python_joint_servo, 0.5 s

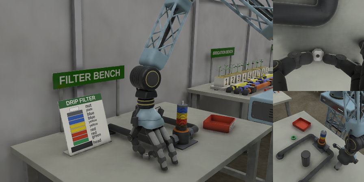R joints -25 45 29 115 -37 31 -105, 433 436 15, -5 -1 -100, -100 -8 5, 18, tips 0 -23 158, 30 98 176, 0 18 159, -30 97 176. Torso joints 510. Camera -201 1107 448, 70 -68 -21, -69 -72 1
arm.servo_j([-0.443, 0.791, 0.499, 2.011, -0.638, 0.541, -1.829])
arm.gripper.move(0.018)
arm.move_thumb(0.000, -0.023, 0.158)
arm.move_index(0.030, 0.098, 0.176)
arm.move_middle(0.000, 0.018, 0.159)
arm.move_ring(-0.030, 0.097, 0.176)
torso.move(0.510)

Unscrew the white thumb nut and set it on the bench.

arm.servo_j([-0.443, 0.791, 0.500, 2.010, -0.640, 0.541, -1.833])
arm.gripper.move(0.020)
arm.move_thumb(0.000, -0.024, 0.158)
arm.move_index(0.030, 0.097, 0.176)
arm.move_middle(0.000, 0.019, 0.159)
